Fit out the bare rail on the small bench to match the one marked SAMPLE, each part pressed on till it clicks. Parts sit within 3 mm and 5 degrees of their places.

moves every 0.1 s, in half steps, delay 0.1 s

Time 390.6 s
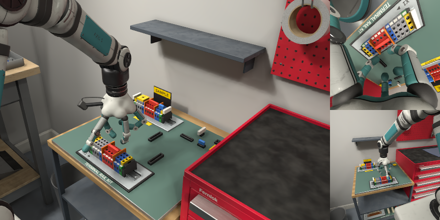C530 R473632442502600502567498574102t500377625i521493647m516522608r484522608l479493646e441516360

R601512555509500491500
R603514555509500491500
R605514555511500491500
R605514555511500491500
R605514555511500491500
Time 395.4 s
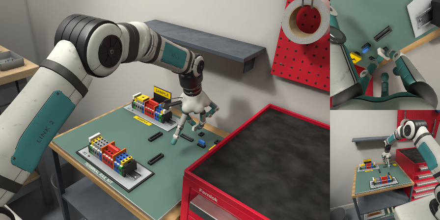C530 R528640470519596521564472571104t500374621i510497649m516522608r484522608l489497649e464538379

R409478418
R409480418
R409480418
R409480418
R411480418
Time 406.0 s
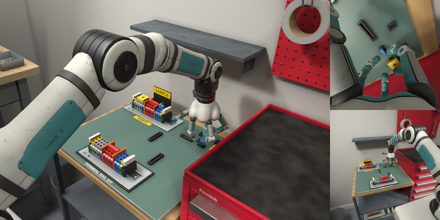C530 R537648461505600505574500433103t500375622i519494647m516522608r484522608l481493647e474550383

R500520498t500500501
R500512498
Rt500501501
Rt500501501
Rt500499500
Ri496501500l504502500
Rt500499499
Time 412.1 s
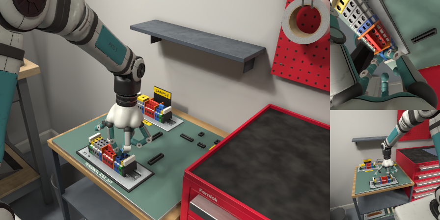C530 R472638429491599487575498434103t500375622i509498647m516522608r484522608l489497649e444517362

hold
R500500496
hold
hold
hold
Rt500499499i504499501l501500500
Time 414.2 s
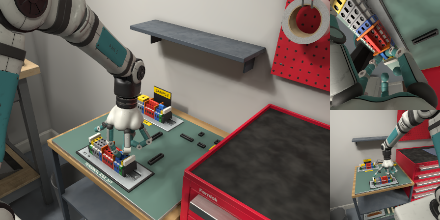C530 R472639429491599487575498434104t500374621i515495647m516522608r484522608l485496649e444518362

R500478498502492500500
R500470498504476500500l500500499
R500478498508448503500
R500492496512426505500l501501498
R500498498512418505500
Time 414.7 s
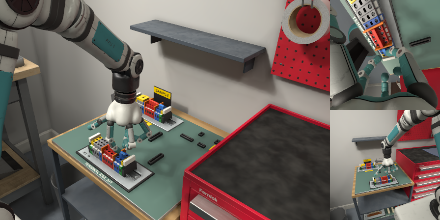C530 R472635429493599489590501456104t500374621i515495647m516522608r484522608l484495648e442516360

R500498498512418503500
R500498498512416501500
R498498496510416501500
R498498496508416499500
R500498498508418499500
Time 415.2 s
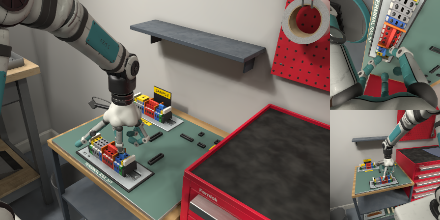C530 R472635430497600496595504531104t500374621i515495647m516522608r484522608l485495646e441514356

R500498498508422499500
R500498498506438498500
R500498496502466498500
hold
hold
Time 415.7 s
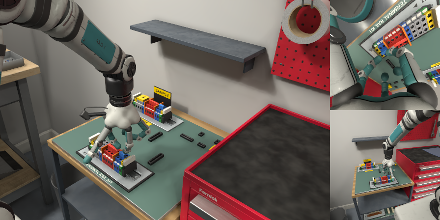C530 R472635430500600500566500575104t500374621i515495647m516522608r484522608l485495646e439513354

Ri496501500l504501500
hold
Ri496501500l504501500
Ri496501500l504501500
Ri496501500l504501500
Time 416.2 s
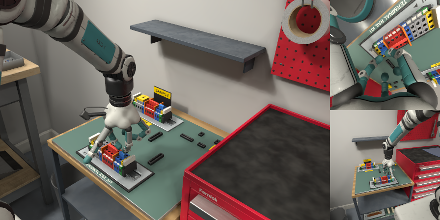C530 R472635430500600500567500574104t500374621i512496647m516522608r484522608l488496647e439513354

Ri496501499l504501499
Ri497501500l502501500
hold
hold
R500506498
R500516498
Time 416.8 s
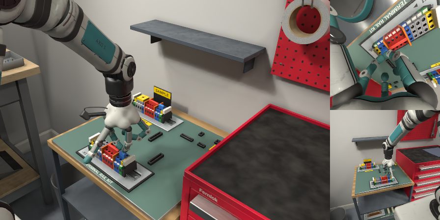C530 R472635430500600500567500574104t500374621i508498647m516522608r484522608l492498647e439513354

R500518498
R500516498
R500520496i501500500l501499500
R500524496
R500520498
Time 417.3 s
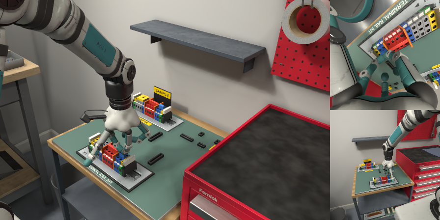C530 R472637430500600500567500574104t500374621i506498646m516522608r484522608l492498646e440514355

R500514498
R500502498l500499501
R500490498
R500480498
R500474498502500500500
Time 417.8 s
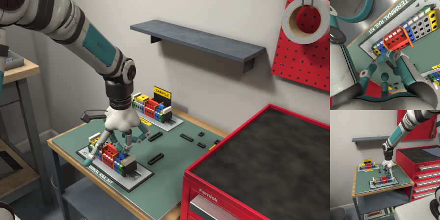C530 R472637430500600499567500574104t500374621i508498646m516522608r484522608l492497647e440514355

R500482496
hold
hold
hold
Ri504498501l496499501
hold
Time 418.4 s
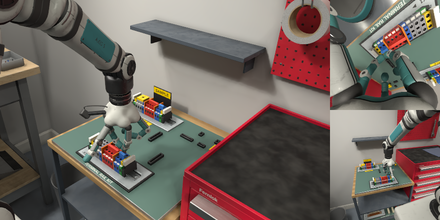C530 R472634430500600500567500574104t500374621i508498647m516522608r484522608l492497647e439513353

Rl496499501
Ri504499500l496499500
Ri504499500l496499500
Ri504499500l496499500
Ri504499500l496499500
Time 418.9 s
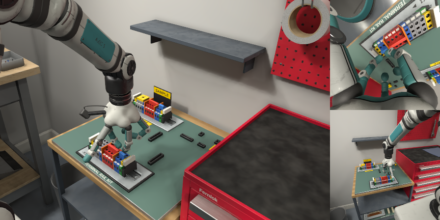C530 R472634430500600500567500574104t500374621i513496647m516522608r484522608l487496648e439513353

Ri504499500l496499500
Ri504499500l496499500
Ri504499500l496499500
Ri504499500l496499500
Ri504498500l496498500
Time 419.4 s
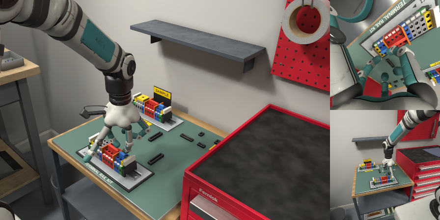C530 R472634430500600500567500574104t500374621i518494647m516522608r484522608l481494647e439513353

R504498498500502500500t500503503i510497499l490497499
R520492503500512500500i510496499l490497499
R542486509500524498500i512496500l489496499
R569494515500540498500l492497500
R593506520500554498500t500499499
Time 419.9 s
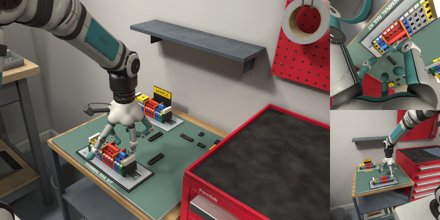C530 R477633431501600500573500568102t500377625i530490646m516522608r484522608l470491646e440513354

R607516525502562496500
R610518527502564494500
R608516527502566494500
R609516525502566496500
R611516525502564494500
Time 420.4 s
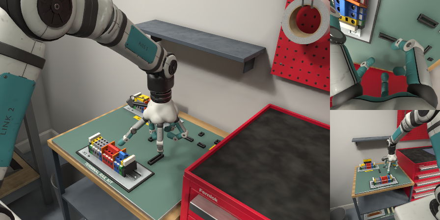C530 R507637439503600499599497513102t500377624i535489647m516522608r484522608l465489647e457524367

R611518525504564494500
R608516527504564494500
R607516525504564494500
R601518525504560494500
R589518522504554494500
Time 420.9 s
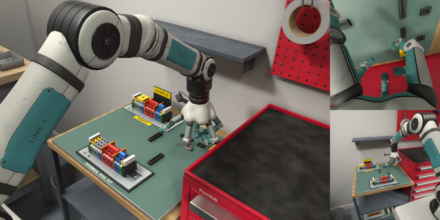C530 R533641446506600499592494460102t500377624i535489647m516522608r484522608l465489647e469537375

R567522517504540496500
R544522509504524496500
R520514503502512498500
hold
hold
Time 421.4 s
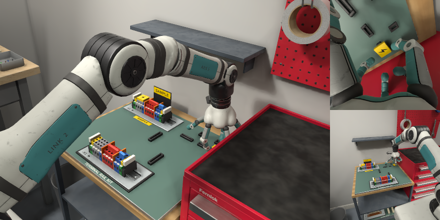C530 R549647451508600499574493433102t500377624i535489647m516522608r484522608l465489647e478551380

R500498498
hold
hold
hold
R500506498t500497497
R500516498
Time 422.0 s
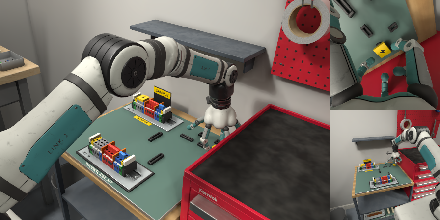C530 R549647451508600499574493433103t500376623i535489647m516522608r484522608l465489647e478551380

R500522498
R500520498t500500501
R500512498
Rt500501501
Rt500501501
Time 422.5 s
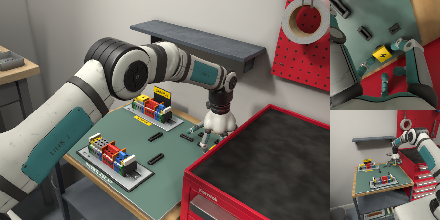C530 R549652451508600499574493433103t500375622i535489647m516522608r484522608l465489647e479553381

Rt500499500
Ri496501501l504501501
hold
Rt500501500i496501501
Rt500500501i496501501l504501501
Rt500498498i495502500l504502500
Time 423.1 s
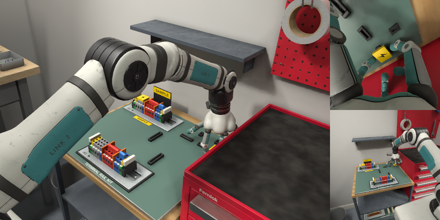C530 R549652451508600499574493433102t500377625i531490648m516522608r484522608l469490648e479553381

Ri495502500l505502500
Rt500499500i494502499l506502499
Rt500501501i494502499l506502499
Rl505502499
Rt500501501i495502498l506502498
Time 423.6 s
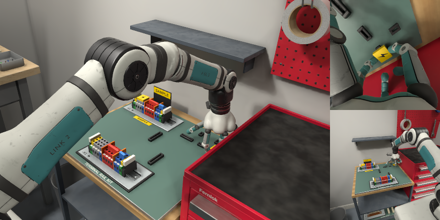C530 R549652451508600499574493433103t500375623i524492648m516522608r484522608l475492648e479553381

Rt500503502i492502497l507502498
Rt500502501i491502496l508501497
Rt500497498i491502496l509501497
R500496496t500497497i491501496l510500496
R500484496t500497497i491501496
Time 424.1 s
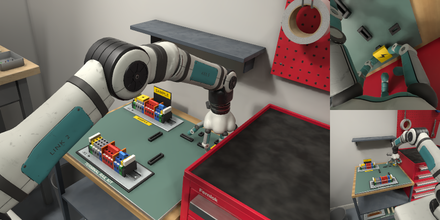C530 R549652451508600499574493433101t500379626i523493647m516522608r484522608l475493648e479553381

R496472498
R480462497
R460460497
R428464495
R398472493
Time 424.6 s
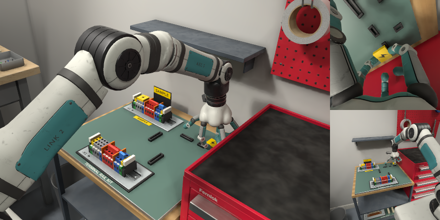C530 R541643450509600499574493433100t500379627i523493647m516522608r484522608l475492648e473544378

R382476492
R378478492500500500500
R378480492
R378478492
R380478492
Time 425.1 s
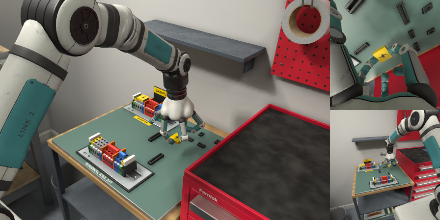C530 R512639448509600499574493433100t500379627i522493647m516522608r484522608l476492648e459530373

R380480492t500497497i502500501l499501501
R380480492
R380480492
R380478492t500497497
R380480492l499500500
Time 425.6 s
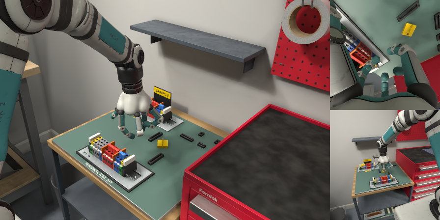C530 R479634446509600499574492433101t500378626i520494646m516522608r484522608l480493647e444519366

R388488493t500497497
R400500491t500497497
R432520493
R464534496
R488526497
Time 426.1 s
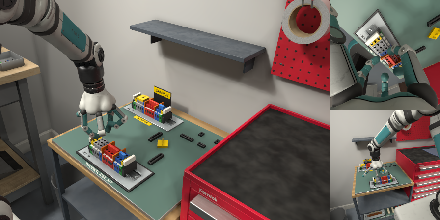C530 R454636445509600499574492433104t500374622i521494646m516522608r484522608l479493647e433516362

R496508498
hold
hold
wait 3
Ri504498500l496499500
hold
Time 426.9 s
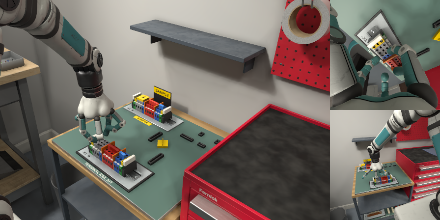C530 R454637445509600499574493433104t500374622i521493646m516522608r484522608l479493647e433516363

Ri504499500l496499500
Ri504499499l496499499
Ri504499500l496499499
Ri505498500l496499499
Ri506498501l495498500
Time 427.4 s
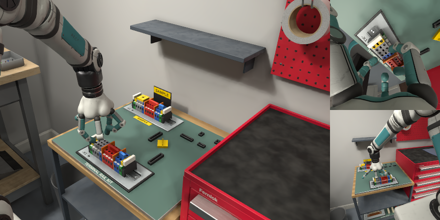C530 R454637445509600499574493433104t500374622i527491646m516522608r484522608l473491646e433516363

Ri506498501l494498501
Ri505498501l494498501
Ri504499500
hold
hold
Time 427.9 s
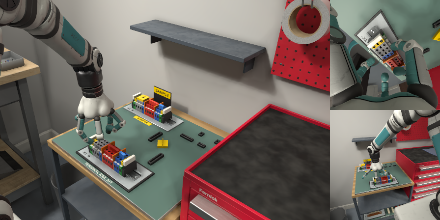C530 R454637445509600499574493433104t500374622i534489647m516522608r484522608l466489647e433516363

R510476501500488500500t500503503
R522456505498474502500
R539466513496448502500
R555490520496426504500
R565508522494414504500t500499499
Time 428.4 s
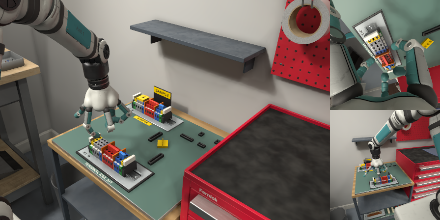C530 R460631447508600499590493456102t500377625i535489646m516522608r484522608l465489647e435516362

R567512522494412504500
R567514522496412504500
R565514522496410504500
R565514522498410504500
R567512522498410504500
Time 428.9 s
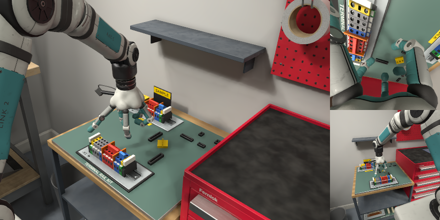C530 R477635454504600499593496536102t500376624i535489646m516522608r484522608l465489647e443522370

R567512522498410502500
R567514522498408502500
R567516524500408502500
R567524522500410504500
R559532520500418502500
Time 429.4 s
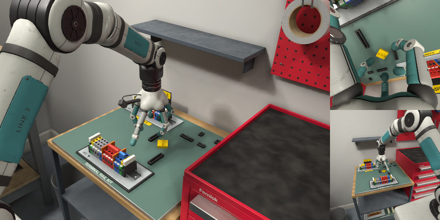C530 R495640461501600500536500593102t500376624i535489646m516522608r484522608l465489647e453531378

R539542513500444500500
R520542505502472500500
R506526498502490500500
R502506498
hold
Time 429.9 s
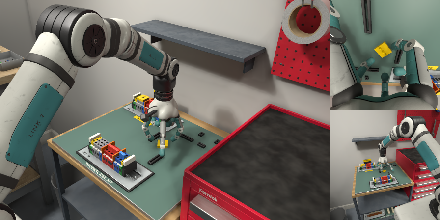C530 R502649464500600500501500600102t500376624i535489646m516522608r484522608l465489647e459539384

hold
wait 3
R500508498t500498498
R500516498
R500522498t500498498
R500518498
